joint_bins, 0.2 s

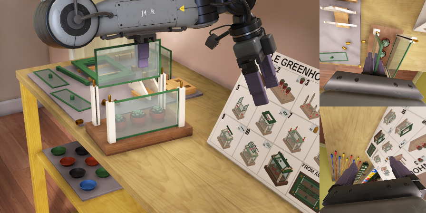R joints -13 20 -15 113 22 -81 34, 405 -304 261, 32 -22 -92, 56 83 0, 94. L joints -25 18 -30 116 -20 -84 -110, 205 116 191, 1 -1 -100, 27 -96 1, 7. Torso joints 727. Base. Camera -17 -1251 688, 18 89 -42, 98 -20 0

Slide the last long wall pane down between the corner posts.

128 128 128 128 128 128 128 255 134 132 121 115 130 139 133 0 128 128 128 128
